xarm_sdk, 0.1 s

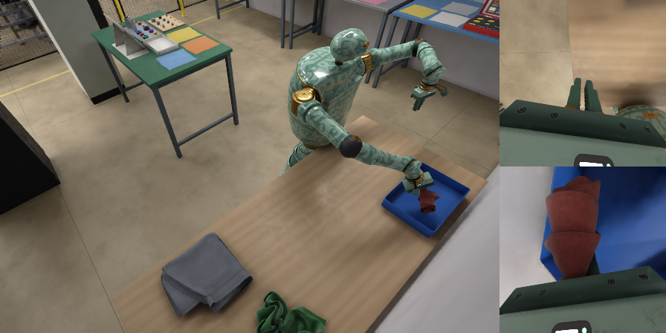R 681 -66 875, 52 27 -81, -58 -58 -56, 10. L 408 281 1040, 0 1 -100, -31 -95 -1, 9. Base. Camera 725 -1112 1975, -52 41 -75, 68 73 -6
right.set_servo_cartesian([680.7, -65.7, 875.2, -145.2, -8.3, -50.7])
right.set_gripper_position(77)
left.set_servo_cartesian([408.5, 281.2, 1040.1, -179.6, 0.2, -17.9])
left.set_gripper_position(68)
base.move(0.0, 0.0, 0.0)

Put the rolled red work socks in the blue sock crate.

right.set_servo_cartesian([681.2, -65.7, 860.6, -145.0, -7.7, -51.3])
right.set_gripper_position(48)
left.set_servo_cartesian([408.4, 281.3, 1040.1, -179.6, 0.2, -17.9])
left.set_gripper_position(73)
base.move(0.1, 0.0, 0.0)
